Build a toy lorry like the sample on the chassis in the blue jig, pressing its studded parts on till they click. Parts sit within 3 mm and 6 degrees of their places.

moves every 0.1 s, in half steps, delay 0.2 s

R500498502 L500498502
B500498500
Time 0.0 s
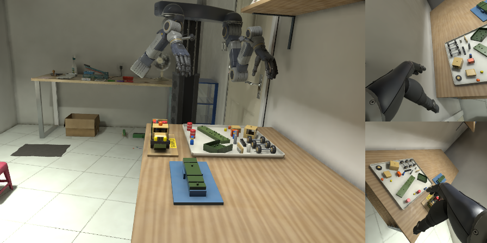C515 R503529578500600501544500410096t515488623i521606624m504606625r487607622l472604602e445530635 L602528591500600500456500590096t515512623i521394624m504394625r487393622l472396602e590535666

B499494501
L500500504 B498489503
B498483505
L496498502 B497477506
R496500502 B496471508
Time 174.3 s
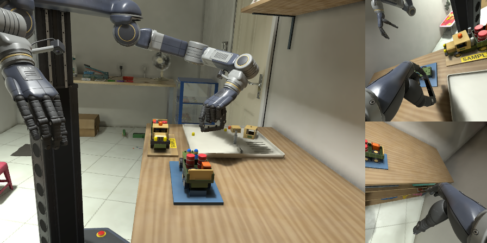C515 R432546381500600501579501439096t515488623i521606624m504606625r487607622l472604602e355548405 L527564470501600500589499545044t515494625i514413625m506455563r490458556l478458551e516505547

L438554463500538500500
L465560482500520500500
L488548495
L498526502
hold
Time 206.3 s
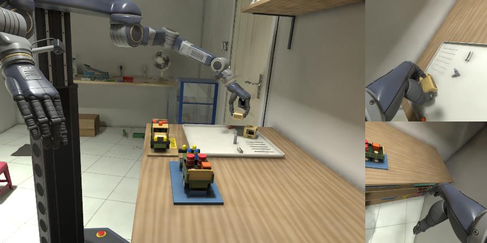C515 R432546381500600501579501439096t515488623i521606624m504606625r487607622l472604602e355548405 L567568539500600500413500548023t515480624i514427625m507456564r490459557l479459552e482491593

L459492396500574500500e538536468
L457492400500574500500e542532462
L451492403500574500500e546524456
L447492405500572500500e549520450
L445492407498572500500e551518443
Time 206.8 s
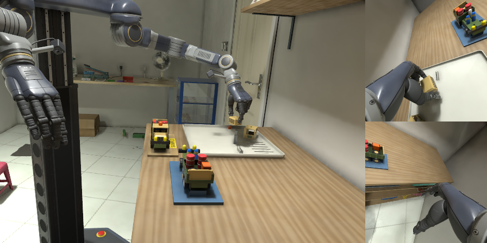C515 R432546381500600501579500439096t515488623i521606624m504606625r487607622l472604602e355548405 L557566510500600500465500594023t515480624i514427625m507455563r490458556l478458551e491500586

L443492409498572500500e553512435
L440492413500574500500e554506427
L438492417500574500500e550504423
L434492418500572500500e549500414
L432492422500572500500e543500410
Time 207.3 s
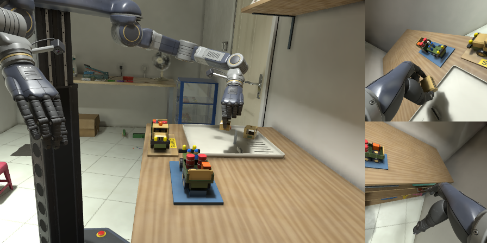C515 R432546381500600501579500439096t515488623i521606624m504606625r487607622l472604602e355548405 L542564485500600500533500594023t515480624i514427625m507455563r490458556l478458551e505504570

L432492426500572500500e537496406
L430492430500572500500e531492401
L427492434500572500500e523492399
L427500438500568500500t501472492r499499499e515498397
L431514442500564500500e505504398
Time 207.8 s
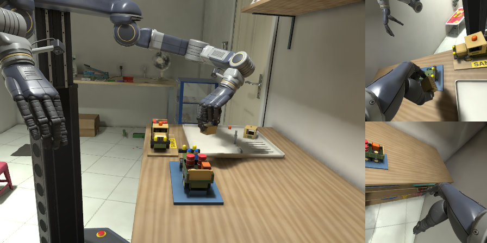C515 R432546381500600501579500439096t515488623i521606624m504606625r487607622l472604602e355548405 L523563464500600500586500551023t515480624i514427625m507455563r490458556l478458551e516503546

L450530459500548500500e498512418
L475542481500524500500e494518454
L490536497500508500500
L498516504
hold
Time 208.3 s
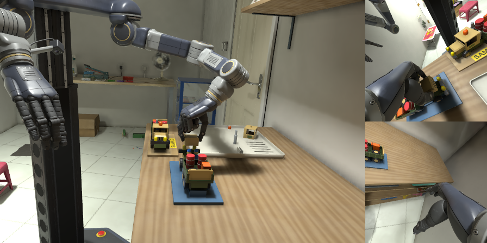C515 R432546381500600501579501439096t515488623i521606624m504606625r487607622l472604602e355548406 L511570452500600500599500511023t514480624i514427625m507455563r490457556l478458551e518505524

hold
hold
L500510500500496502500
L502520502
L500524502500496502500
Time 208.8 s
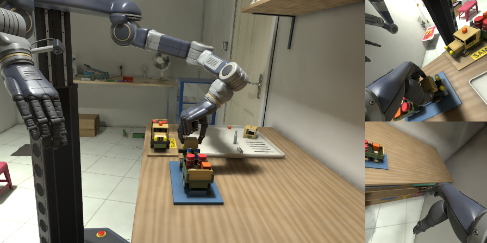C515 R432546381500600501579500439096t515488623i521606624m504606625r487607622l472604602e355548406 L511571453500600500599500511023t514480624i514427625m507455563r490457556l478458551e517506523

L498524502
L498522502500500500500
L498518502
L498512502
L500504502
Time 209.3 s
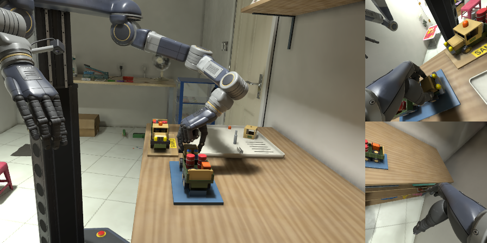C515 R432546381500600501579500439096t515488623i521606624m504606625r487607622l472604602e355548406 L511578453498600500599502513023t514480624i514427625m507455563r490457556l478458551e516510523

hold
hold
L500508502t503461485i507539484
L500516502t504458483i508541482
L500522502t504456482i508544480
L498528502
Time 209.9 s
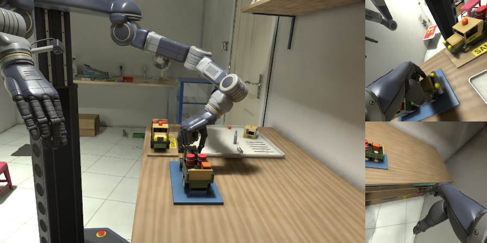C515 R432546381500600501579500439096t515488623i521606624m504606625r487607622l472604602e355548406 L511579453498600500599501513023t514479624i514427625m507455563r490457556l478458551e516511522

L498532502t506456482i508543481e496510492
L498534502i507544481e496510492
hold
L498530502
L498520502
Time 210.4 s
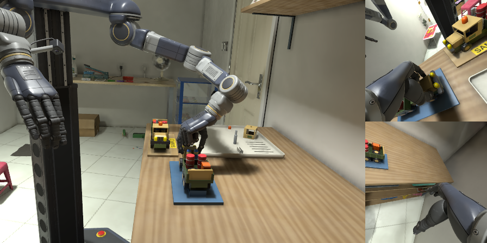C515 R432546382500600501579500439096t515488623i521606624m504606625r487607622l472604602e355548406 L511580453499600500599501513022t515478624i515426624m507455563r490457556l478458551e516511522

L498510502
L498504502
L498500502
L498500502
hold
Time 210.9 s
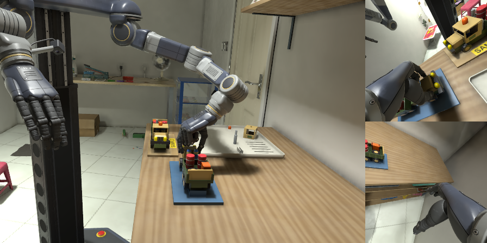C515 R432546381500600501579501439096t515488623i521606624m504606625r487607622l472604602e355548405 L511579453498600500599501513022t515478624i515426625m507455563r490457556l478458551e516511522

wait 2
L498500502t503466488i504535488
Lt501488498i501513498
Lt499501500i498499500
L496500506t497501500i494497500
Lt498502500i498496500
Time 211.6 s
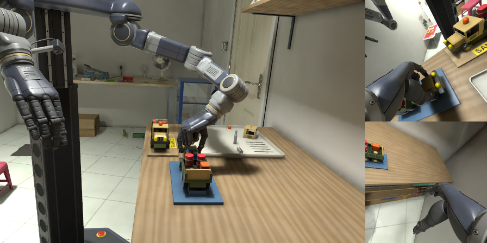C515 R432546381500600501579501439096t515488623i521606624m504606625r487607622l472604602e355548405 L511579452499600500599501513023t518479624i522427626m507455563r490457556l478458551e516511522

L498496502t500503500i499496500
L498480502t500508500i499494500m500501505r500502504l500501502
L500460502i499497500m500502507r500501504l501502505e508474502
L500440502t500504500m500501509r500502507l500501504
L498432502t500499500
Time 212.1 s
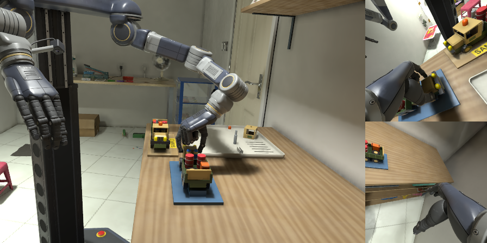C515 R432546381500600501579501439096t515488623i521606624m504606625r487607622l472604602e355548406 L511577453499600500599501513031t515485624i516421625m507456564r490458557l478459552e516510523

L498442502m500499504r500501505l500500502
L498460502t500499500m500499502r500500502
L500480502r500500502
L498494502m500500501l500500502
Lr500500501
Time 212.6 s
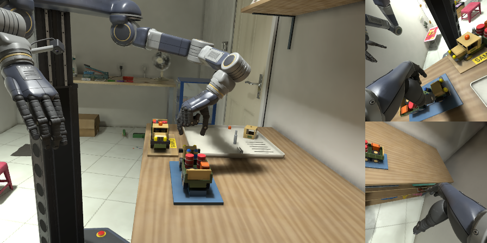C515 R432546381500600501579500439096t515488623i521606624m504606625r487607622l472604602e355548405 L511563453499600500599501513034t515487624i515419625m507456573r490460565l478460557e518503525

hold
hold
Ll501501501
L500500502
L500500504
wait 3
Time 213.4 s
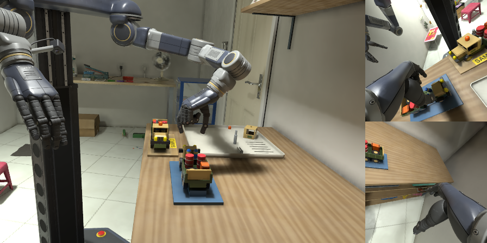C515 R432546381500600501579500439096t515488623i521606624m504606625r487607622l472604602e355548405 L511562453499600500599501513034t515487624i515419625m507456574r490460566l479461560e518503525

L517502517500492500500t500492500i500508500
L540504534500482500500t500488500i500512500e500500536
L561506555500470500500t500488500i500512500e499498558
L576508572500462500500t500490500i500512500e496500568
L584510582500458500500t500491500i500505500e492502572
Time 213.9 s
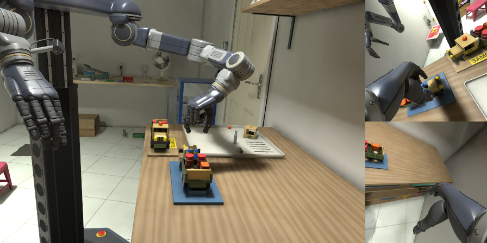C515 R432546381500600501579501439096t515488623i521606624m504606625r487607622l472604602e355548405 L517563458499600500598501522022t515479625i515428625m507456574r490460566l479461560e518503529

L584510586500458498500t500497500i500505500e488504569
L579508590500458498500t500499500i500501500e484506567
L575508594500458498500t500493498i501510498m500500499r500500499l500500499e481506565
L571508598500458498500t500498500i500501500m499500500r500500501l501500500e479502561
L567508600500460498500t500492498i501508498m500500499r500500499l500500499e479502553
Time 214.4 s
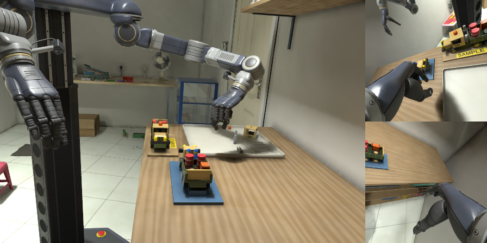C515 R432546381500600501579500439096t515488623i521606624m504606625r487607622l472604602e355548405 L539566481499600500581501558009t515471625i515436626m507456574r490460566l479461560e515504548

L561508603500460500500t500502501i500496501m500500501r500500501l500500501e480504547
L557510603500460500500e478504543
L549516599502462498500i499495501e482506535
L541522588502468498500e483510525
L525530557500480498500e491514510
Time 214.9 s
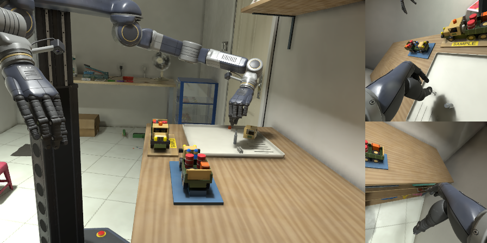C515 R432546381500600501579500439096t515488623i521606624m504606625r487607622l472604602e355548405 L557569509499600499553501585005t515468624i516438625m507456574r490460566l478461560e509505563

L511534527500490500500
L502522506
hold
hold
hold
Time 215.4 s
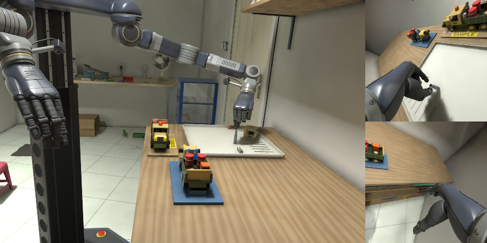C515 R432546381500600501579501439096t515488623i521606624m504606625r487607622l472604602e355548405 L562576520499600500541501591007t515469625i515438625m507456574r490460566l478461560e507508566

hold
hold
hold
L498496498
hold
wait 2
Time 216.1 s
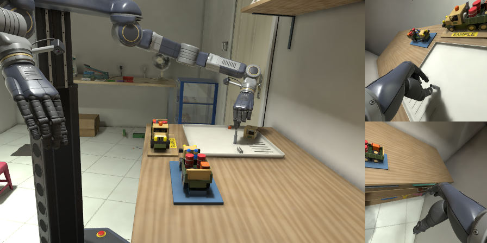C515 R432546381500600501579501439096t515488623i521606624m504606625r487607622l472604602e355548405 L562575519500600500541500591007t515469625i515438625m507456574r490460566l478461560e507508566

L496512500500500498500
L496526500
L496530500
L498524500
L498514502
hold
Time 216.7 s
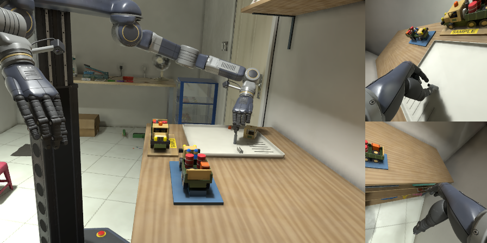C515 R432546381500600501579500439096t515488623i521606624m504606625r487607622l472604602e355548405 L562580519500600500541500591007t515469625i515438625m507456574r490460566l478461560e506510565

hold
hold
Lt500494500i501505500
hold
Lt500494500i501505500
Lt500496500i500504500
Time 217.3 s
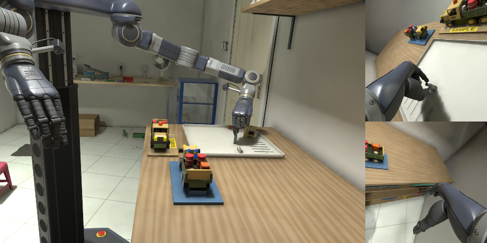C515 R432546381500600501579500439096t515488623i521606624m504606625r487607622l472604602e355548405 L562582519500600500541500591005t515468625i515438626m507456574r490460566l478461560e506511565

Lt500495498i500505498m500500499r500500499l501500499
Lt501490496i501510496m500500497r500500497l501500497
Lt501486495i502513495
Lm500500497r500500497l501500497
L496486500m500500497r500500497l501500497
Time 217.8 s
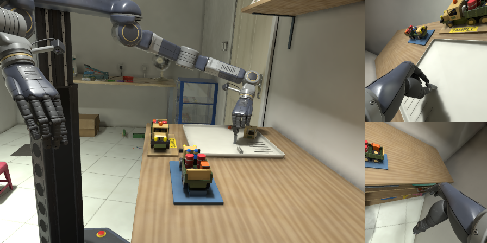C515 R432546381500600501579500439096t515488623i521606624m504606625r487607622l472604602e355548405 L562582519500600500541500591000t515464625i516442625m507456573r490460565l479461559e506511565

L496462500m500500497r500500497
L493442484500492500500m500500497r500500497l500500498e495472522
L484432453500478500500m500500497r500500497l500500498e492466530
L476440423500464500500
L469458400500452500500m500500497r500499497l500499498
